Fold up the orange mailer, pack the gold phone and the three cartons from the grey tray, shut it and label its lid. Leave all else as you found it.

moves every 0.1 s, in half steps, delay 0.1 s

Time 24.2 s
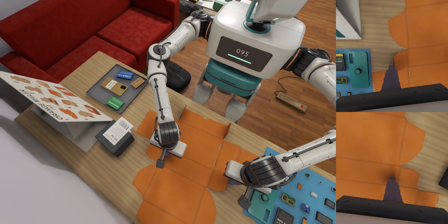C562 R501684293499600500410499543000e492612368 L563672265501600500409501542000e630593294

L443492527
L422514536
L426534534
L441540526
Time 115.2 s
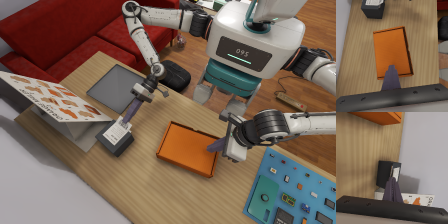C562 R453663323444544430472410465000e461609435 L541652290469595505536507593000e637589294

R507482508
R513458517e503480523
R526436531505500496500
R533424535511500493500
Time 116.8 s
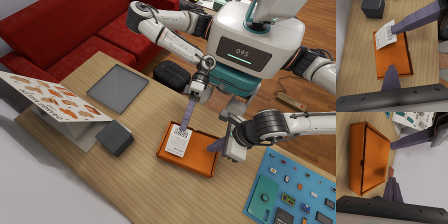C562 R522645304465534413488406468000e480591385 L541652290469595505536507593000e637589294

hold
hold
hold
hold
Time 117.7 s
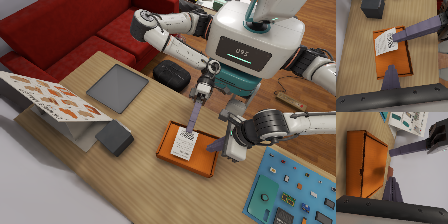C562 R522644304466534412488406468000e480591386 L541652290469595505536507593000e637589294

R499516502
R501532503 L495500501
R502538504 L473500507504500500500
R503534506 L448502514508500498500
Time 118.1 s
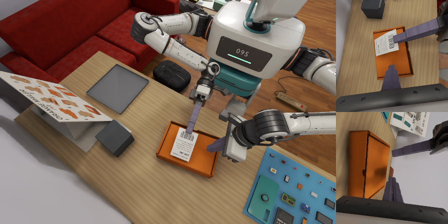C562 R522649305466534412488406468000e480595383 L540652291469595505536507593000e634590294

R503534511 L437502517509500496500
R504534514 L439502518506500497500
R505536512e506518485 L439500518505500499500e431504516
R506534510 L443506516506500497500e435508518
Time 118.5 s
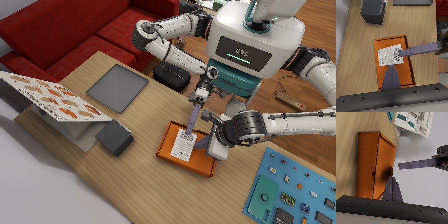C562 R522656307466534412488406468000e481600380 L527652295472595511536500593000e619591297

R503520506 L465526510e463514509
L490546506502500501500e493518496
L501556503
L502552501
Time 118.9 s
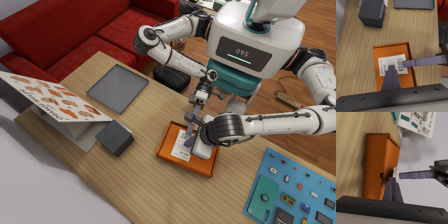C562 R523660308466534412488406469000e481601379 L521659297473595514536497593000e614595297

L500532500
L501516498
hold
hold
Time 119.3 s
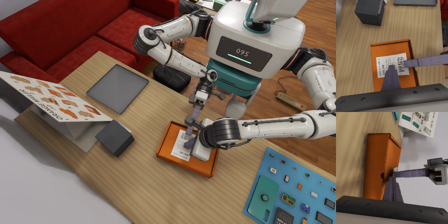C562 R523661308466535413488406467000e481601379 L521663297472595514536497593000e614597297

R501492498497500501514
R500494500497500501513
hold
hold
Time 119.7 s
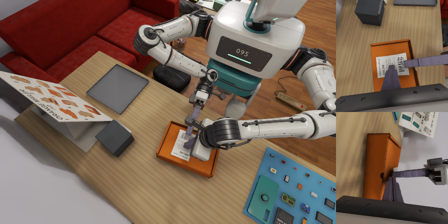C562 R523660308465534413488406468014e481601379 L521664297472595514536497593000e614597296

R500502504503500499500
R504498514509500496500
R507494520516500493500
R509492524518500492500
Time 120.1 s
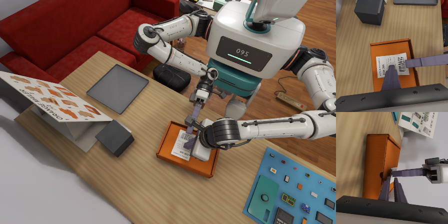C562 R524659310466539414486408464013e480599381 L521664297472595514536497593000e614597296

R509492524517500494500
R508492523517500494500
R497486530527500490511
R474472545541500484500
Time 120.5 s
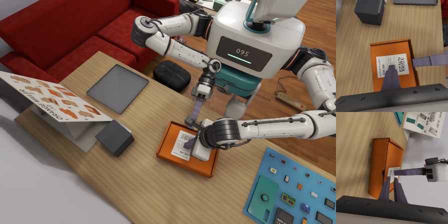C562 R526657316469553421481415451013e478593387 L521664297472595514536497593000e614597296

R456462553548500481524 L500500500
R442458550544500484500 L498482499
R431462541534500485531 L500472500500500500540
R422466532525500489500e473504588 L501476503500500500540
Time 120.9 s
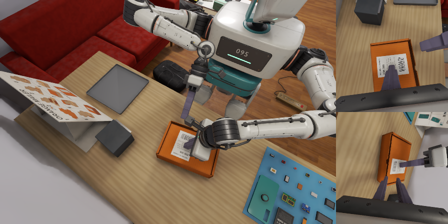C562 R515648326477578442472437427047e468588411 L521661297472595514536497593000e614596297

R414470525518500492513 L501488503500500500540
R412470521516500496500 L500494500500500500540
R412470521516500496513 L500498500500500500540
R413470519515502495500 L500500500500500500540
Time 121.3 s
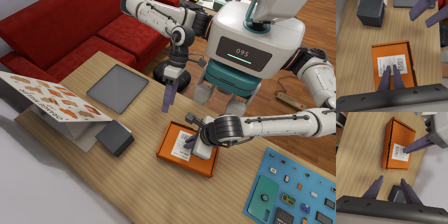C562 R496641332482587454469450419073e465591425 L521659297472595514536497593032e614595297

R412472521514502496514 L500500500500500500536
R412472521515500497500e500500521
R434478515511500497500 L500508500
R468490507505500499500 L502520501
